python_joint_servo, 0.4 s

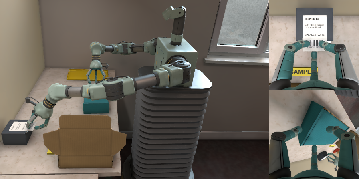R joints 58 51 -55 102 -118 101 100, 480 -215 885, -2 47 -88, -3 88 47, 76, tips 0 -46 147, 40 23 147, -40 23 146. L joints 84 24 -101 48 -116 52 -43, 784 259 866, 57 -1 -82, 39 -87 29, 30, tips 0 23 147, 19 -11 146, -20 -11 146. Torso joints 340. Base. Camera 441 1312 1627, -14 -88 -46, -99 11 8
right.servo_j([1.005, 0.899, -0.952, 1.774, -2.057, 1.763, 1.739])
right.gripper.move(0.076)
right.move_thumb(0.000, -0.046, 0.147)
right.move_index(0.040, 0.023, 0.147)
right.move_middle(-0.040, 0.023, 0.146)
left.servo_j([1.470, 0.427, -1.758, 0.830, -2.029, 0.913, -0.751])
left.gripper.move(0.030)
left.move_thumb(0.000, 0.023, 0.147)
left.move_index(0.019, -0.011, 0.146)
left.move_middle(-0.020, -0.011, 0.146)
torso.move(0.340)
base.move(0.000, 0.000, 0.000)

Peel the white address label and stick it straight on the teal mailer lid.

right.gripper.move(0.077)
right.move_thumb(0.000, -0.046, 0.146)
right.move_index(0.040, 0.023, 0.146)
left.servo_j([1.462, 0.406, -1.750, 0.782, -2.010, 0.908, -0.784])
left.move_thumb(0.000, 0.022, 0.146)
left.move_middle(-0.019, -0.011, 0.146)
